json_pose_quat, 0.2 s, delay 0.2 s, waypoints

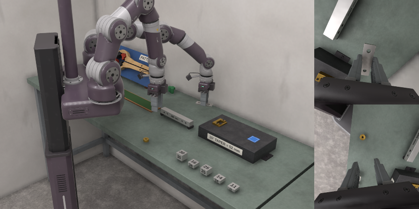R 301 -43 192, 0 -1 -100, 61 79 -1, 38. L 591 133 102, -1 0 -100, 58 82 -1, 25. Base. Camera -35 -1544 961, 20 88 -44, 98 -22 0
{"right": {"position": [0.301, -0.043, 0.192], "rotation": [0.001, -0.321, -0.947, 0.003], "gripper": 0.038}, "left": {"position": [0.591, 0.133, 0.102], "rotation": [0.006, -0.302, -0.953, 0.002], "gripper": 0.025}, "base": [0.000, 0.000, 0.000]}

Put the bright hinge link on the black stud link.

{"right": {"position": [0.302, -0.044, 0.192], "rotation": [0.000, -0.322, -0.947, 0.002]}, "left": {"position": [0.591, 0.131, 0.102], "rotation": [0.007, -0.300, -0.954, 0.003], "gripper": 0.000}, "base": [-0.002, 0.004, 0.006]}
